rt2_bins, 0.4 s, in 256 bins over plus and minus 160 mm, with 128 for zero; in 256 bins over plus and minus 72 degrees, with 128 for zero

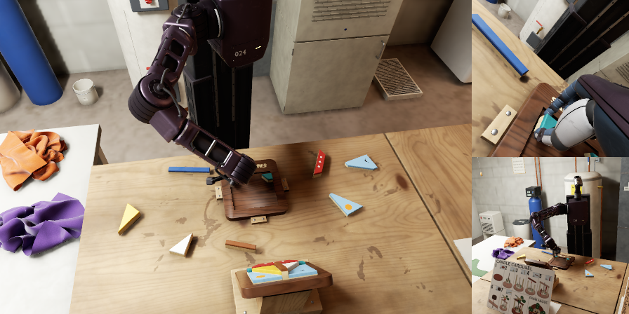R 384 -202 38, 0 0 -100, -94 35 -1, 9, tips 13 23 104, 13 53 106, 6 38 53, -9 36 47, -18 35 42. Base. Camera 908 -470 874, -55 30 -78, 47 88 0

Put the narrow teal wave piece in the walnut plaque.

0 127 126 125 128 128 128 255 128 128 128 128 128 128 128 128 128 128 128 128 128 128 128 128 128 128
